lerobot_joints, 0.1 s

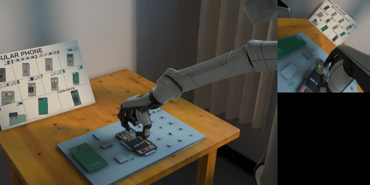R joints -32 -8 129 -23 21 19, 496 273 799, 7 3 -100, 92 39 8, 15, tips 24 41 155, 25 93 157, 9 62 105, -14 56 94, -31 55 85. Torso joints 283. Camera -494 671 1511, 82 -35 -45, -39 -92 0
{"j1.pos": -32.1, "j2.pos": -8.1, "j3.pos": 129.5, "j4.pos": -23.4, "j5.pos": 21.4, "j6.pos": 18.7, "grip.pos": 11, "thumb_x.pos": 24.0, "thumb_y.pos": 40.7, "thumb_z.pos": 154.5, "index_x.pos": 24.5, "index_y.pos": 92.8, "index_z.pos": 156.6, "middle_x.pos": 9.2, "middle_y.pos": 61.6, "middle_z.pos": 105.4, "ring_x.pos": -14.4, "ring_y.pos": 56.5, "ring_z.pos": 94.0, "little_x.pos": -30.6, "little_y.pos": 55.3, "little_z.pos": 84.6, "t1.pos": 283.4}

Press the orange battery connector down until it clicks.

{"j1.pos": -29.3, "j2.pos": -8.3, "j3.pos": 129.7, "j4.pos": -3.9, "j5.pos": 19.5, "j6.pos": -5.1, "grip.pos": 11, "thumb_x.pos": 24.0, "thumb_y.pos": 40.6, "thumb_z.pos": 154.5, "index_x.pos": 24.1, "index_y.pos": 92.8, "index_z.pos": 156.5, "middle_x.pos": 9.2, "middle_y.pos": 61.7, "middle_z.pos": 105.6, "ring_x.pos": -14.1, "ring_y.pos": 56.6, "ring_z.pos": 93.5, "little_x.pos": -30.3, "little_y.pos": 55.1, "little_z.pos": 84.6, "t1.pos": 283.4}
